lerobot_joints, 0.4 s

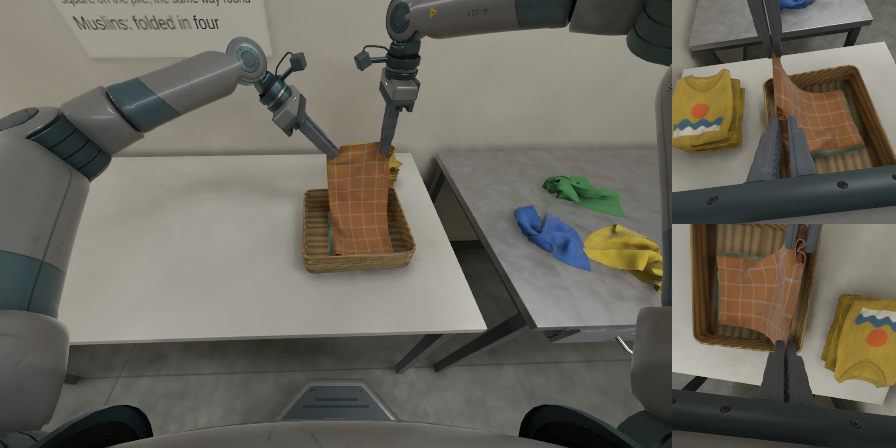R joints 121 20 -122 79 -56 77 -46, 682 -127 250, -1 3 -100, 100 6 -1, 2. L joints 92 31 -80 88 112 -66 -33, 673 10 245, 3 -65 -76, -100 -5 0, 11. Torso joints 653. Base. Head 0 49. Camera 135 0 575, 66 0 -75, 0 -100 0
{"right_j1.pos": 120.8, "right_j2.pos": 20.3, "right_j3.pos": -121.5, "right_j4.pos": 79.4, "right_j5.pos": -56.1, "right_j6.pos": 77.1, "right_j7.pos": -46.0, "right_grip.pos": 2, "left_j1.pos": 91.6, "left_j2.pos": 31.5, "left_j3.pos": -80.4, "left_j4.pos": 88.1, "left_j5.pos": 112.0, "left_j6.pos": -65.9, "left_j7.pos": -33.1, "left_grip.pos": 8, "t1.pos": 652.9, "forward.pos": 0.0, "left.pos": 0.0, "turn_left.pos": 0.0, "pan.pos": 0.0, "tilt.pos": 48.7}

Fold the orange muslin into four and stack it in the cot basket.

{"right_j1.pos": 115.8, "right_j2.pos": 19.2, "right_j3.pos": -122.2, "right_j4.pos": 76.5, "right_j5.pos": -58.8, "right_j6.pos": 73.9, "right_j7.pos": -47.2, "right_grip.pos": 2, "left_j1.pos": 87.3, "left_j2.pos": 30.2, "left_j3.pos": -80.8, "left_j4.pos": 84.3, "left_j5.pos": 109.7, "left_j6.pos": -64.0, "left_j7.pos": -37.1, "left_grip.pos": 1, "t1.pos": 653.3, "forward.pos": 0.0, "left.pos": 0.1, "turn_left.pos": 0.0, "pan.pos": 0.0, "tilt.pos": 48.6}
